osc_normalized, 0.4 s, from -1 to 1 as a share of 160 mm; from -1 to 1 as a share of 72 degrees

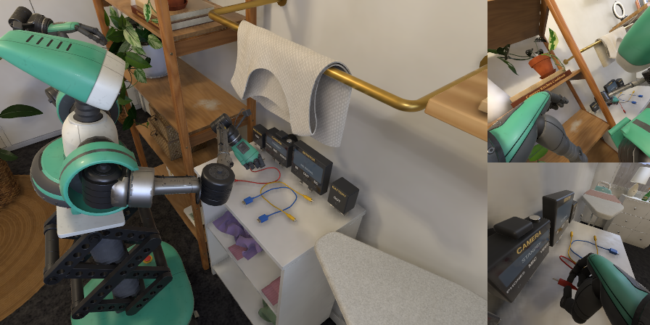R 592 -50 33, 40 8 -91, 18 -98 -1, 1, tips 18 34 106, 19 55 108, 6 45 63, -10 43 56, -22 42 50. L 123 316 437, 45 -30 -84, -85 17 -51, 96, tips 15 12 123, 21 -106 124, 4 -106 125, -13 -107 122, -28 -104 102. Base. Camera 149 -909 868, 31 70 -65, 91 -42 -2

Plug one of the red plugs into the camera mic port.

[0.054, -0.001, 0.003, -0.002, 0.010, 0.000, 1.00, 0.000, 0.000, 0.000, 0.000, 0.000, 0.000, 0.000, 0.000, 0.000, 0.000, 0.000, 0.000, 0.000, 0.000, 0.000, 0.000, 0.000, 0.000, 0.000, 0.000, 0.000, -1.00, 0.000, 0.000, 0.000, 0.000, 0.000, 0.000, 0.000, 0.000, 0.000, 0.000, 0.000, 0.000, 0.000, 0.000, 0.000, 0.000, 0.000, 0.000]
